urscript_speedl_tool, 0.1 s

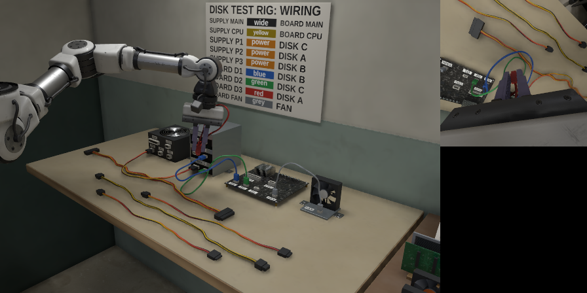R -61 390 1068, -14 99 -5, -99 -14 -1, 15. Base. Camera 549, 0 34 94, 100 0 0

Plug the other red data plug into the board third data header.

speedl(in_tool([0.036, -0.171, -0.028, 0.25, -0.88, 0.83]), a=5)
rq_move(255)
set_base([0.000, 0.000, 0.00])
